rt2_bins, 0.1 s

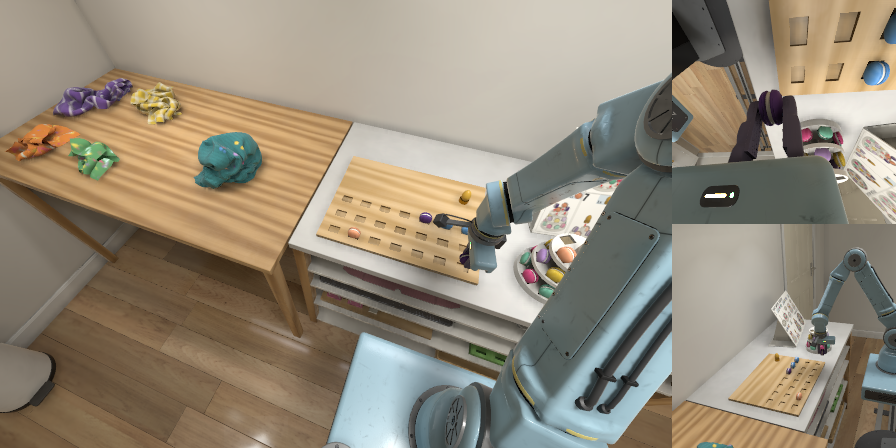R 429 26 115, 0 0 -100, 99 15 0, 24. Base. Camera 8 210 712, 54 20 -82, 34 -94 0

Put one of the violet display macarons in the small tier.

0 126 107 136 128 129 137 192 128 128 128
